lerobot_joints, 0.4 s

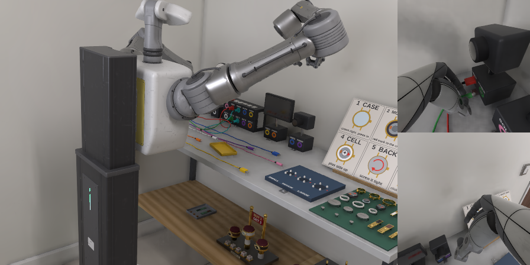R joints 120 73 -90 106 -102 72 -62, 645 -176 396, 41 41 -81, 71 -70 0, 22, tips 15 24 122, 17 77 124, 7 47 80, -11 44 71. L joints 87 72 -119 65 -112 47 -48, 711 633 28, 45 1 -89, 2 -100 0, 0, tips 18 -41 122, 19 -61 123, 7 -49 68, -11 -46 60. Torso joints 635. Base. Camera -720 -1198 655, 60 73 -32, 78 -62 6
{"right_j1.pos": 119.8, "right_j2.pos": 73.0, "right_j3.pos": -90.2, "right_j4.pos": 105.5, "right_j5.pos": -101.6, "right_j6.pos": 72.4, "right_j7.pos": -62.2, "right_grip.pos": 21, "right_thumb_x.pos": 15.3, "right_thumb_y.pos": 24.1, "right_thumb_z.pos": 122.1, "right_index_x.pos": 17.1, "right_index_y.pos": 77.4, "right_index_z.pos": 123.6, "right_middle_x.pos": 6.9, "right_middle_y.pos": 46.9, "right_middle_z.pos": 80.0, "right_ring_x.pos": -10.8, "right_ring_y.pos": 43.6, "right_ring_z.pos": 70.8, "left_j1.pos": 87.0, "left_j2.pos": 71.9, "left_j3.pos": -119.1, "left_j4.pos": 65.4, "left_j5.pos": -111.9, "left_j6.pos": 47.0, "left_j7.pos": -47.6, "left_grip.pos": 0, "left_thumb_x.pos": 18.1, "left_thumb_y.pos": -41.2, "left_thumb_z.pos": 122.2, "left_index_x.pos": 19.3, "left_index_y.pos": -60.9, "left_index_z.pos": 123.0, "left_middle_x.pos": 7.0, "left_middle_y.pos": -48.9, "left_middle_z.pos": 68.1, "left_ring_x.pos": -10.9, "left_ring_y.pos": -46.3, "left_ring_z.pos": 60.4, "t1.pos": 635.1, "forward.pos": 0.0, "left.pos": 0.0, "turn_left.pos": 0.0}

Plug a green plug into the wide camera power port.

{"right_j1.pos": 119.8, "right_j2.pos": 73.0, "right_j3.pos": -90.2, "right_j4.pos": 105.5, "right_j5.pos": -101.6, "right_j6.pos": 72.4, "right_j7.pos": -62.2, "right_grip.pos": 21, "right_thumb_x.pos": 15.4, "right_thumb_y.pos": 23.4, "right_thumb_z.pos": 122.1, "right_index_x.pos": 17.1, "right_index_y.pos": 77.4, "right_index_z.pos": 123.6, "right_middle_x.pos": 6.2, "right_middle_y.pos": 47.4, "right_middle_z.pos": 79.3, "right_ring_x.pos": -10.8, "right_ring_y.pos": 43.6, "right_ring_z.pos": 70.9, "left_j1.pos": 86.5, "left_j2.pos": 71.2, "left_j3.pos": -118.9, "left_j4.pos": 64.4, "left_j5.pos": -111.9, "left_j6.pos": 46.8, "left_j7.pos": -47.6, "left_grip.pos": 0, "left_thumb_x.pos": 20.1, "left_thumb_y.pos": -63.2, "left_thumb_z.pos": 110.3, "left_index_x.pos": 23.3, "left_index_y.pos": -38.9, "left_index_z.pos": 110.1, "left_middle_x.pos": 7.0, "left_middle_y.pos": -49.9, "left_middle_z.pos": 64.9, "left_ring_x.pos": -10.9, "left_ring_y.pos": -47.3, "left_ring_z.pos": 58.4, "t1.pos": 635.2, "forward.pos": 0.2, "left.pos": 0.0, "turn_left.pos": 0.0}
